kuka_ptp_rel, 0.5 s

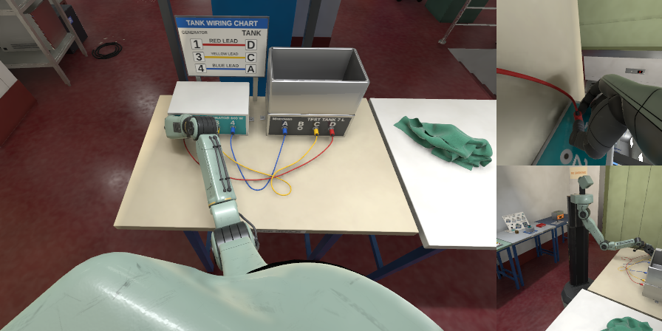R joints -56 28 80 25 -57 -95, 455 655 49, 63 44 -64, -61 79 -7, 4, tips 22 39 129, 25 72 131, 8 54 76, -13 52 67. Torso joints 591. Base. Head 39 55. Camera 86 46 741, 45 37 -81, 63 -78 0

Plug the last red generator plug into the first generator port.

PTP_REL {A1 -0.81, A2 -1.59, A3 9.19, A4 -2.39, A5 -6.67, A6 4.25}
GRIP(10.4)
SET_thumb({thumb_x -1.2, thumb_y -5.3, thumb_z 0.0})
SET_index({index_x -1.8, index_y 6.3, index_z -0.7})
SET_middle({middle_x -1.0, middle_y -0.6, middle_z 10.9})
SET_ring({ring_x 0.0, ring_y -2.8, ring_z 9.8})
